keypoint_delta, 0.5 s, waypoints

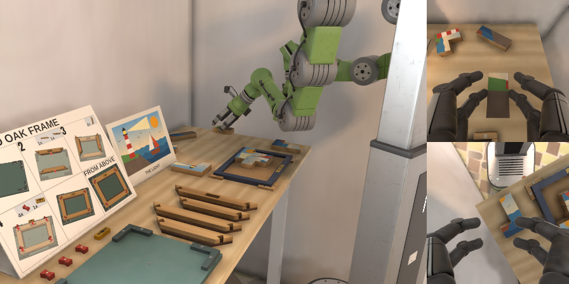R 337 441 1531, 13 98 -17, -79 0 -62, 48, tips 18 -32 131, 18 32 131, -18 31 131, -18 -32 130. L 45 480 1540, -57 77 30, 46 0 89, 49, tips 18 33 146, 18 -32 147, -18 -24 150, -18 26 151. Base. Camera 570, 1 34 94, 100 -2 0

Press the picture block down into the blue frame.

R500500500t500500500i500500500m500500500r500500500 L537500385498501501496500492t500500500i500500500m500513497r500488497 B500500500
